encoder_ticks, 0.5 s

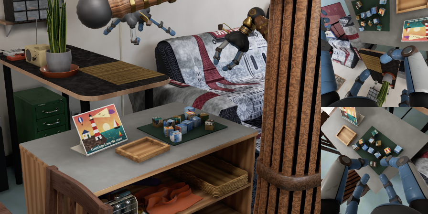R joints 15 10 -10 112 40 -109 95, 617 -116 314, 15 56 -81, 19 -82 -54, 51, tips 0 -35 179, 35 0 179, 0 35 179, -35 0 179. L joints 86 76 -91 130 77 -65 5, 600 327 495, 42 -37 -83, -65 51 -56, 45, tips 0 32 163, 146 0 158, 0 -32 162, -146 0 158. Torso joints 674. Base. Camera -1192 1173 857, 84 -44 -33, -47 -88 0
2214,2167,1932,3318,2502,809,3132,51,0,-35,179,35,0,179,0,35,179,-35,0,179,3024,2909,1014,3529,2919,1312,2103,45,0,32,163,146,0,158,0,-32,162,-146,0,158,674,0,0,2048

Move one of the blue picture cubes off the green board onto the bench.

2212,2165,1930,3322,2500,811,3134,51,0,-35,179,35,0,179,0,35,179,-35,0,179,3029,2909,1014,3528,2922,1314,2097,45,0,33,163,145,0,158,0,-32,162,-145,0,158,674,1,-3,2047
